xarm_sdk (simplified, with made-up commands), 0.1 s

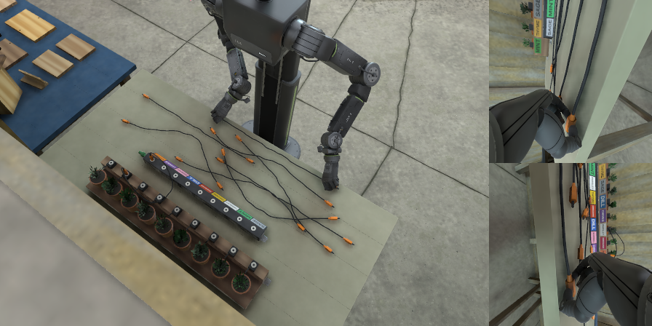R 270 -94 1, 24 -59 -77, 93 36 1, 5, tips 14 26 90, 15 52 91, 5 37 62, -8 34 55, -18 33 50. L 258 534 2, 0 64 -77, -100 0 0, 4, tips 14 -27 91, 15 -52 92, 5 -36 62, -8 -34 56, -18 -33 50. Base. Camera 998 612 1314, -40 -30 -87, -59 81 0
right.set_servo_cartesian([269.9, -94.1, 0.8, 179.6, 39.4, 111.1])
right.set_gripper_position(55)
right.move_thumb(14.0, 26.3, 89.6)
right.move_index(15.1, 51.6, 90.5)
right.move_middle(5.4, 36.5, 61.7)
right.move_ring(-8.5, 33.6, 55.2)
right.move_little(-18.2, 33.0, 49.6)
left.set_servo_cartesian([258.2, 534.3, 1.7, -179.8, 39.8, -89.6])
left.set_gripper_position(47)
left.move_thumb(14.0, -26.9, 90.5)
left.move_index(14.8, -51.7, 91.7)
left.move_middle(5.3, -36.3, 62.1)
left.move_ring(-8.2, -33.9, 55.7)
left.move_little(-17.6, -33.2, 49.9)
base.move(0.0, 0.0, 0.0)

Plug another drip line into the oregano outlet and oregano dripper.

right.set_servo_cartesian([268.9, -94.3, -1.2, 179.8, 39.6, 111.3])
right.set_gripper_position(0)
right.move_thumb(16.0, 37.8, 84.1)
right.move_index(16.9, 40.3, 85.0)
right.move_middle(5.4, 36.5, 58.9)
right.move_ring(-8.5, 33.5, 52.6)
right.move_little(-17.1, 33.0, 47.6)
left.set_servo_cartesian([256.7, 535.2, -1.3, -180.2, 39.7, -89.8])
left.set_gripper_position(0)
left.move_thumb(15.6, -34.4, 86.5)
left.move_index(16.8, -42.8, 87.2)
left.move_middle(5.3, -36.3, 59.7)
left.move_ring(-8.2, -33.8, 53.7)
left.move_little(-17.6, -33.2, 47.9)
base.move(-0.1, 0.0, 0.0)
